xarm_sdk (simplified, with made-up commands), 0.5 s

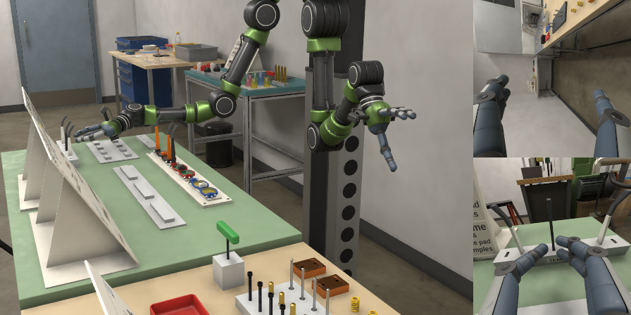R 806 -241 951, 97 -4 -22, -4 -100 0, 11, tips 0 -15 146, 12 14 147, -12 14 147. L 163 690 1087, 17 94 -31, -5 -31 -95, 126, tips 0 75 145, 12 -74 147, -12 -74 147. Base. Camera 1010 1641 1429, -38 -88 -30, -91 40 -2
right.set_servo_cartesian([806.1, -240.7, 950.7, 179.3, -77.1, -1.7])
right.set_gripper_position(77)
right.move_thumb(0.0, -14.7, 145.6)
right.move_index(11.5, 13.9, 146.9)
right.move_middle(-11.5, 13.7, 146.5)
left.set_servo_cartesian([162.6, 689.9, 1086.8, -108.1, 0.0, -10.0])
left.set_gripper_position(850)
left.move_thumb(0.0, 75.2, 145.4)
left.move_index(11.5, -74.0, 146.6)
left.move_middle(-11.5, -74.0, 146.6)
base.move(0.0, 0.0, 0.0)

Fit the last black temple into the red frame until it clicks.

right.set_servo_cartesian([842.6, -242.5, 941.7, 181.0, -76.8, -3.8])
right.set_gripper_position(76)
right.move_thumb(0.0, -15.2, 145.7)
right.move_index(11.5, 13.8, 146.9)
right.move_middle(-11.5, 13.5, 146.6)
left.set_servo_cartesian([162.8, 689.8, 1086.8, -108.2, 0.0, -10.0])
left.move_index(11.5, -74.1, 146.5)
left.move_middle(-11.5, -74.1, 146.5)
base.move(0.0, 0.1, 0.0)
